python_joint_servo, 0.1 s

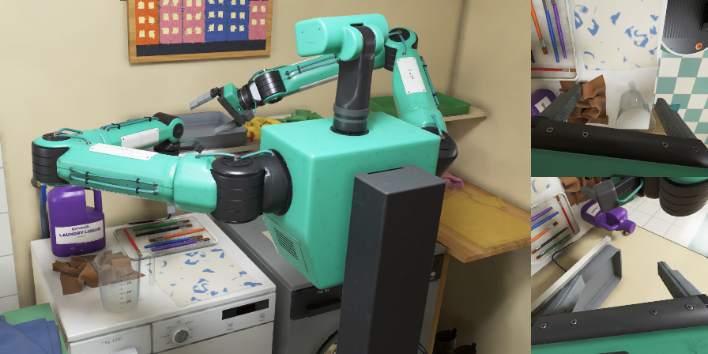R joints 121 25 -113 111 57 -29 -54, 618 72 465, 57 64 -52, -10 68 73, 110. L joints 91 48 -94 110 89 -86 -39, 553 216 265, 1 0 -100, -98 19 -1, 110. Torso joints 784. Base. Camera -952 776 991, 80 -46 -38, -48 -88 5
right.servo_j([2.106, 0.438, -1.975, 1.934, 0.999, -0.511, -0.939])
right.gripper.move(0.110)
left.servo_j([1.586, 0.833, -1.641, 1.913, 1.551, -1.502, -0.678])
left.gripper.move(0.110)
torso.move(0.784)
base.move(0.000, 0.000, 0.000)

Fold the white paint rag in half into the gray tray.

right.servo_j([2.003, 0.412, -1.921, 1.896, 1.156, -0.757, -0.769])
left.servo_j([1.587, 0.833, -1.640, 1.914, 1.552, -1.504, -0.678])
